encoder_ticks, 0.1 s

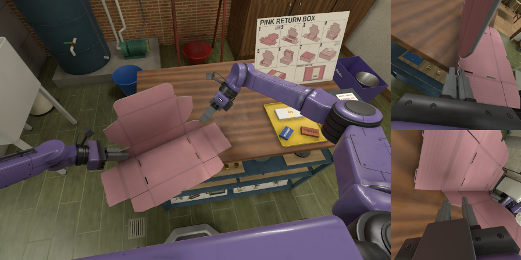R joints 74 37 90 69 101 84 -56, 548 -113 897, -23 63 -74, -72 40 57, 26. L joints 93 69 48 104 -7 -38 94, 453 205 858, 16 -80 -57, -93 -32 17, 7. Torso joints 787. Base. Head -9 57. Camera 119 -10 1490, 53 -8 -84, -15 -99 0
2893,2471,3066,2839,3196,3006,1407,26,3104,2830,2593,3227,1972,1620,3113,7,787,0,0,2048,1951,2699

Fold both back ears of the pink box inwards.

2868,2411,3086,2703,3237,3098,1054,26,3106,2830,2592,3227,1969,1621,3114,6,787,0,0,2048,1951,2699
